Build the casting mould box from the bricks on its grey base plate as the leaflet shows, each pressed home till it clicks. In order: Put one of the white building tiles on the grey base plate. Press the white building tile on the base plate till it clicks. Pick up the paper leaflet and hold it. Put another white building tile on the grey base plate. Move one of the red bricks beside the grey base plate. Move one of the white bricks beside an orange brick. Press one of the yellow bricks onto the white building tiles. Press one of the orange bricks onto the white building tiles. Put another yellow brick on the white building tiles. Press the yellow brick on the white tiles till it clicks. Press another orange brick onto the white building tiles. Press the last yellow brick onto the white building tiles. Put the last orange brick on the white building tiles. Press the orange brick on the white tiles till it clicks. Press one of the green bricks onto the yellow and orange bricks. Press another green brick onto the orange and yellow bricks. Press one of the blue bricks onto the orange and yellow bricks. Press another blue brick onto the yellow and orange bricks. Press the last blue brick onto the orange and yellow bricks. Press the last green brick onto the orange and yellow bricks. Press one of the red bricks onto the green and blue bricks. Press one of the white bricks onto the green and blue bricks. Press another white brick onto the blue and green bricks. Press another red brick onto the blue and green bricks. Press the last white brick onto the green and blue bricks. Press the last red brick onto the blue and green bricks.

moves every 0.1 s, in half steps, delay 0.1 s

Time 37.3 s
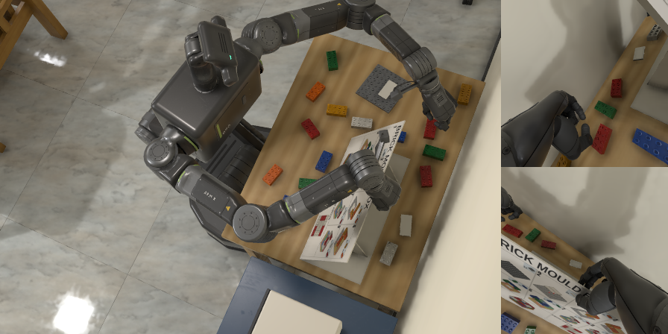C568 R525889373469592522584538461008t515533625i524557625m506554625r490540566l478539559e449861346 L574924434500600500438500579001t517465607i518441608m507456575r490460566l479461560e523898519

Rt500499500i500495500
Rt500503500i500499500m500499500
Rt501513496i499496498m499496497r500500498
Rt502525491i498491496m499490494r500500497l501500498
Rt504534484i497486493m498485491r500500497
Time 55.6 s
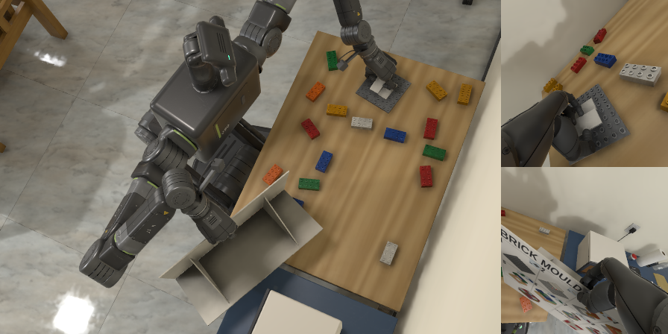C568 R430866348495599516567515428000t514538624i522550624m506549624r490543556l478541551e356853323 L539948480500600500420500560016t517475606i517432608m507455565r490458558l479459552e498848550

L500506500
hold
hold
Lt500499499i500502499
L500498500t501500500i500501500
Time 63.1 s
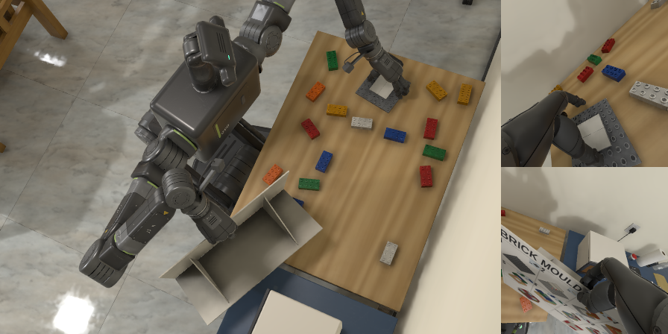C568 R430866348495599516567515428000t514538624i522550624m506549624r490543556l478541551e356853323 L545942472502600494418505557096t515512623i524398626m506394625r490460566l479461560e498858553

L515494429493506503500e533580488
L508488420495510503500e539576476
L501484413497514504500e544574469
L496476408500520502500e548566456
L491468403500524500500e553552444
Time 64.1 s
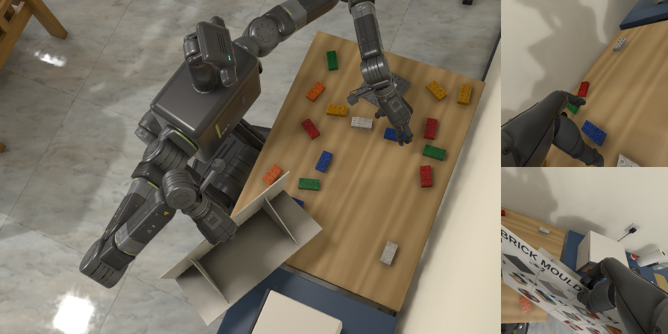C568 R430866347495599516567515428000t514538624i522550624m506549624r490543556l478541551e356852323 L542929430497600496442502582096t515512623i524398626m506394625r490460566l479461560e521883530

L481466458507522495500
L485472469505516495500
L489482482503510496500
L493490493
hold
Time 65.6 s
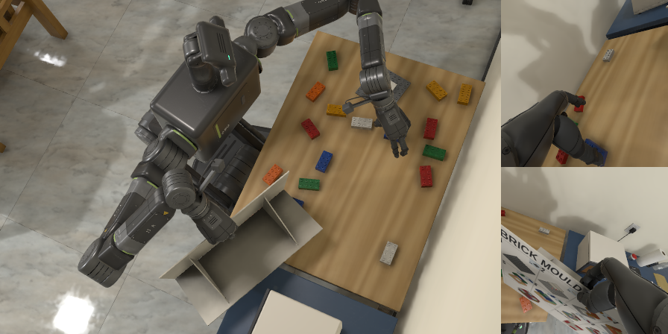C568 R430866347495599516567515428000t514538624i522550624m506549624r490543556l478541551e355852323 L542925420500600500442500582091t515505624i524400626m506398626r490460566l479461560e527883519

Rt499530485m499484489 L562530448500432500500t500488500i500510500m500511500
L565534444500428500500t499490499i500509499m500511499
L567534445500426498500t499495500i500510500m500512500
L565534444500426498500t500496500i500499500m500501500
L562532448500428498500t501487499i500502500m500503500r500500498l500500499e504518387
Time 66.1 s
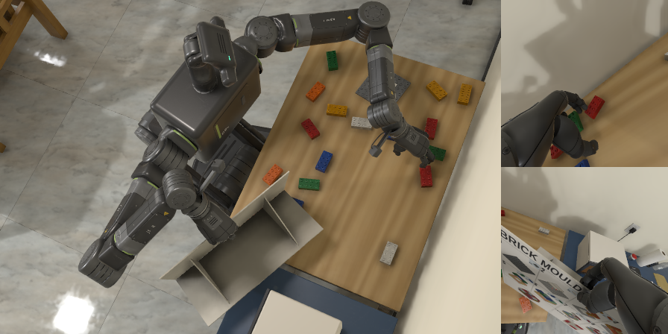C568 R430866347495599516567515428000t514538624i522550624m506549624r490543556l478541551e355852323 L559934406499600500405499533061t515490624i524414626m506415625r490460566l479461560e532890494

L552526458500442498500t500499500m500503500r500500499e499510404
L538518470500456498500t500501500m500505500
L519510485500476498500t500503500i500500499m500501500r500500501
L507502495t501488499i500505500m500505499r500500499l501500499
Lt500501500i500502500m500501500r500500501l501500501
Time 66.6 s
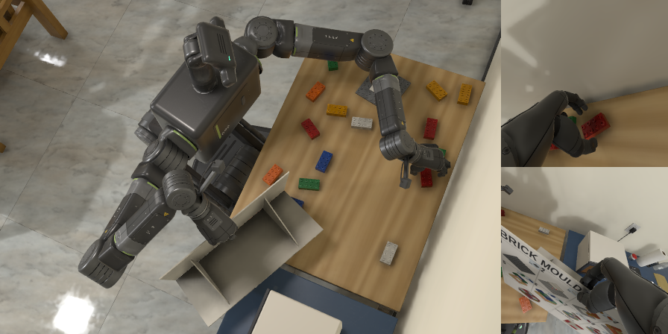C568 R430866347495599516567515428000t514538624i522550624m506549624r490543556l478541551e355852323 L568938400499600500400499501052t515484624i524416625m506418625r490460566l479461559e532892479

Li500502500
Lr500500501l500500501
Le498512500
Le491534496
Le483552493
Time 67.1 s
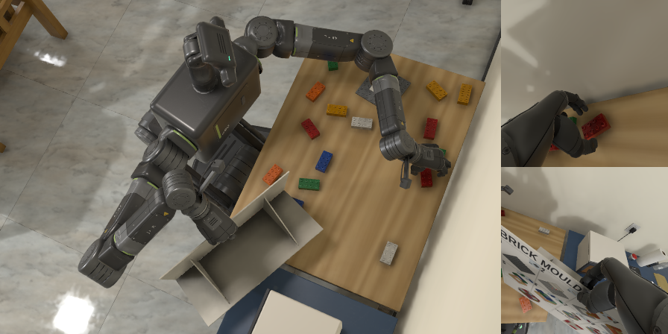C568 R430866347495599516567516428000t514538624i522550624m506549624r490543556l478541551e355852323 L568938399500600500400500501054t515488624i524418625m506419625r490460566l479461560e531895479

L500498502e479558490
Le476558486
Le473558483
Le471556481
Le469554478
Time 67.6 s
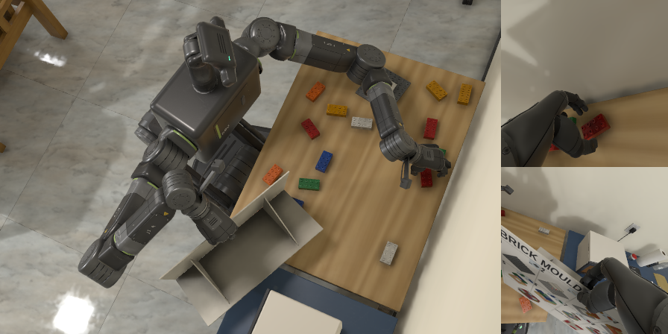C568 R430866347495599516567515428000t514538624i522550624m506549624r490543556l478541551e355852323 L568938399499600500400499501054t515488624i524418625m506419625r490460566l479461560e525909475

L500498502e466552476
Le462548471
Le462544471
hold
hold
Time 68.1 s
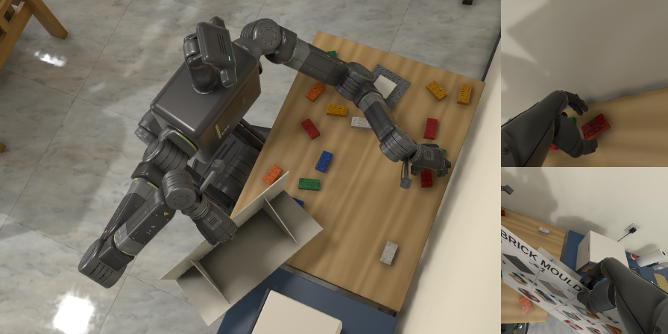C568 R430866347495599516567515428000t514538624i522550624m506549624r490543556l478541551e355852323 L568939399499600500400499501054t515488624i524418625m506419625r490460566l479461560e517920468

hold
hold
L499520504t500496500i500503500m500503500
L500542502498500498500t500490500i500509500m500509500
L500546502t500488500i500512500m500512500
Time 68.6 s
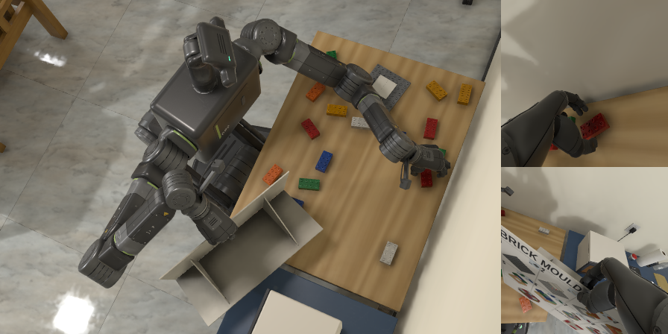C568 R430866347495599516567515428000t514538624i522550624m506549624r490543556l478541551e355852323 L568943400500600500400500501047t515484624i524422625m506422625r490460566l479461560e516922469

L500530502t500489500i500512500m500512500
L500512502t500490500i500511500m500512500
Lt500491500i500504500m500505500
Lt500497499i500500499m500501499r500500499
Lt501490497i499503499m500504497r500500497l500500498
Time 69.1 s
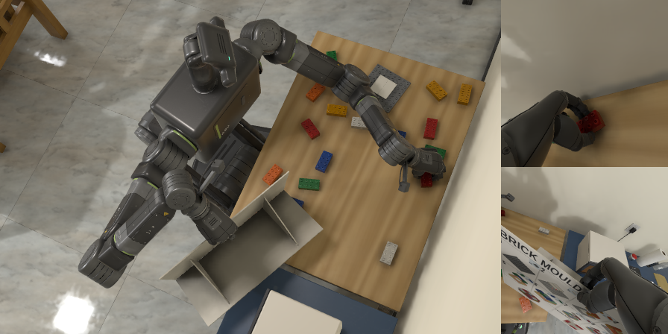C568 R430866347495599516567515428000t514538624i522550624m506549624r490543556l478541551e355852323 L568947399501600500400501501028t515475625i524432625m507432626r490460566l479461560e515924470

Lt502485495i499507498m499508496
Lt502485496r500500497l501500497
Lt502483496i499509498m499510497r500500497
L499494504r500500497l501499497
L499478504r500500497
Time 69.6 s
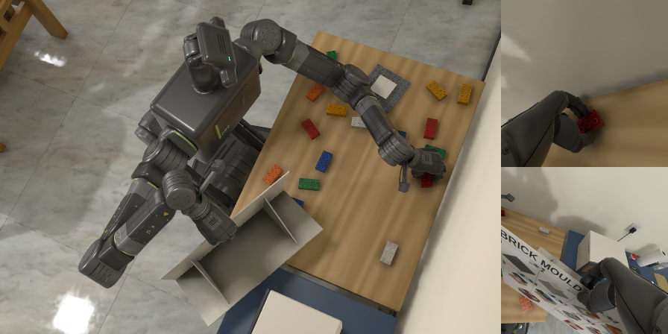C568 R430866347495599516567515428000t514538624i522550624m506549624r490543556l478541551e355852323 L568947399501600500400501501026t515475624i524433625m506433625r490460561l479461556e515924470

L499460508500502500500t501483495m500509497r500500497l500500498
L488452534500512500500l500500498
L474456566500524500500r500499497l500500498
L464472599500536502500
L457488614500542502500r499499498l500499498
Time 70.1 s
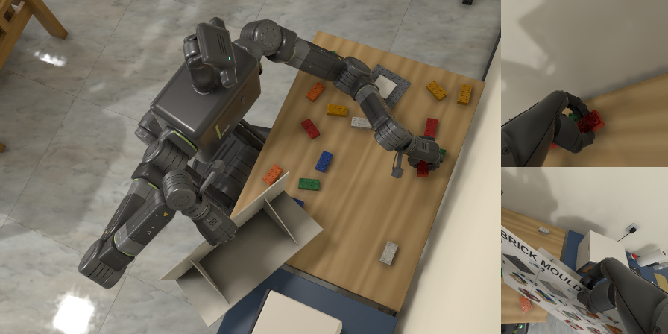C568 R430866347495599516567516428000t514538624i522550624m506549624r490543556l478541551e355852323 L563938411501600500401501516026t515475624i524433625m506433625r491459557l479460553e516924483

L454498620500544500500
L452500620500546500500
L452500621500546502500r500498499l500499499
L453498618500546502500
L456498610502542502500
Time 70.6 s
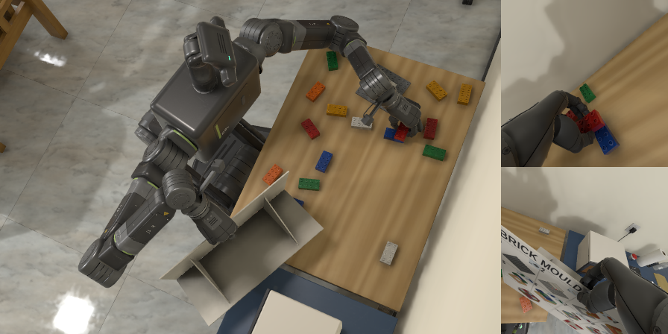C568 R430866347495599516567515428000t514538624i522550624m506549624r490543556l478541551e355852323 L551938441501600499415501553026t515475624i524433625m506433625r490457556l478458551e507921523

L458498600502540502500e439446627
L461498595500536502500e427460605
L464498591500536500500e416476585
L464498591500536500500e410496563
L462500601500538502500e398514547
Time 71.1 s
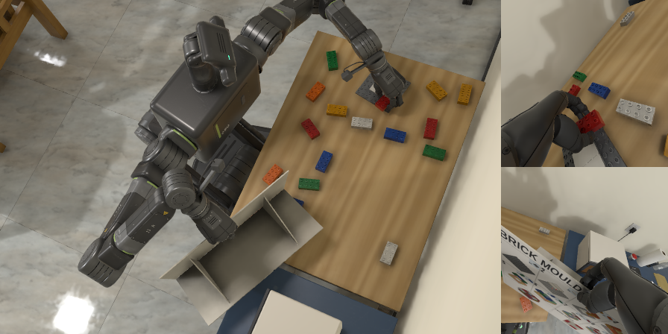C568 R430866347495599516567515428000t514538624i522550624m506549624r490543556l478541551e355852323 L541937465501600499437501578026t515475624i524433625m506433625r490457556l478458551e487913548

L458502610502542502500e394522536
L457500616502544500500
L455500618502546500500
L454502620502546502500
L455504614502544502500
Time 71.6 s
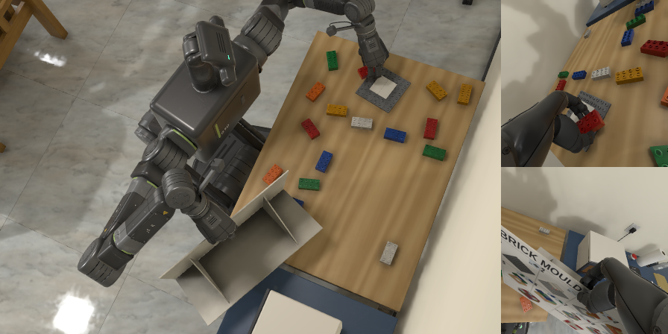C568 R430866348495599516567515428000t514538624i522550624m506549624r490543556l478541551e355852323 L529937494501600500471501596026t515475624i524433625m506433625r490457556l478458551e463917554

L466514587502534502500
L480522553502522502500
L492518525t500483496
hold
hold
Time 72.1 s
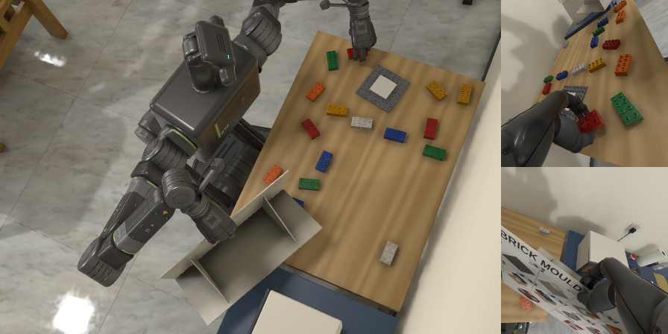C568 R430866348495599516567515428000t514538624i522550624m506549624r490543556l478541551e355852323 L523941507500600500488500599026t515475624i523433625m506433625r490457556l478458551e455917555

L500500500
L500500500500500500500
hold
hold
hold
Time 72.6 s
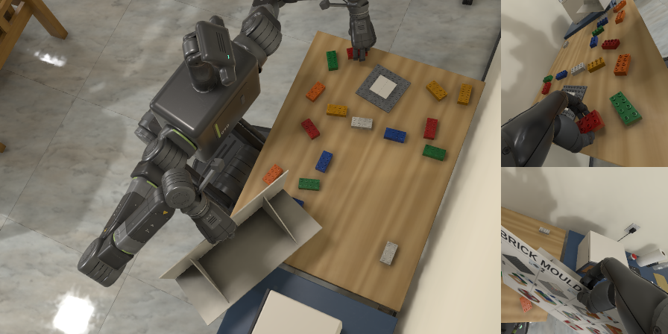C568 R430866348495599516567515428000t514538624i522550624m506549624r490543556l478541551e355852323 L523941507500600500488500599026t515475624i523433625m506433625r490457556l478458551e455917555

hold
L503500496
hold
L503498496
hold
